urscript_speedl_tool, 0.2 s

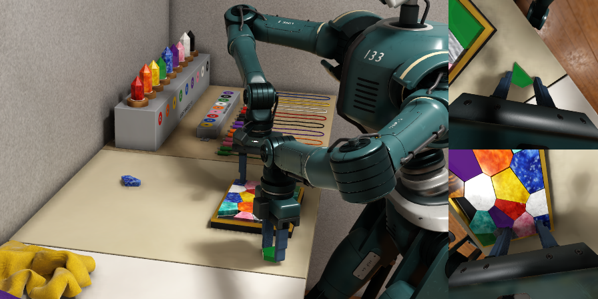R 97 671 1579, 1 100 1, -96 0 28, 52. L 121 693 1280, -1 100 0, 39 0 -92, 45. Base. Camera 715, 1 35 94, 100 -3 0

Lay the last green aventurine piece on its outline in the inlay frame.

speedl(in_tool([0.004, 0.008, -0.057, 0.00, 0.00, 0.04]), a=5) # right
rq_move(125) # right
speedl(in_tool([0.001, -0.005, -0.082, 0.00, 0.00, 0.00]), a=5) # left
rq_move(165) # left
set_base([0.000, 0.000, 0.00])
